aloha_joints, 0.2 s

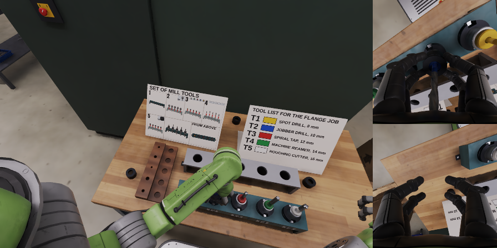R joints 52 -9 75 44 124 142 -1, 354 -544 241, 0 1 -100, 28 96 0, 40, tips 19 -28 147, 18 28 147, -18 28 146, -18 -28 146. L joints -42 -25 64 66 49 -132 -30, 352 -50 156, 0 -1 -100, 51 86 -1, 30, tips 19 23 146, 18 -23 146, -18 -23 145, -18 23 146. Torso joints 838. Base. Camera 106 14 879, 60 13 -79, 21 -98 0
[-0.734, -0.445, 1.121, 1.155, 0.856, -2.310, -0.524, 0.24, 0.019, 0.023, 0.146, 0.018, -0.023, 0.146, -0.018, -0.023, 0.145, -0.018, 0.023, 0.146, 0.903, -0.161, 1.314, 0.766, 2.170, 2.487, -0.017, 0.32, 0.019, -0.028, 0.147, 0.018, 0.028, 0.147, -0.018, 0.028, 0.146, -0.018, -0.028, 0.146, 0.838, 0.000, 0.000, 0.000]

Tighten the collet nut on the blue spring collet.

[-0.735, -0.407, 1.052, 1.206, 0.886, -2.355, -0.988, 0.12, 0.018, 0.006, 0.139, 0.019, 0.003, 0.135, -0.017, 0.002, 0.135, -0.018, -0.003, 0.136, 0.903, -0.161, 1.313, 0.766, 2.170, 2.487, -0.017, 0.32, 0.019, -0.029, 0.146, 0.018, 0.028, 0.147, -0.018, 0.029, 0.146, -0.018, -0.028, 0.146, 0.838, 0.000, 0.000, 0.000]
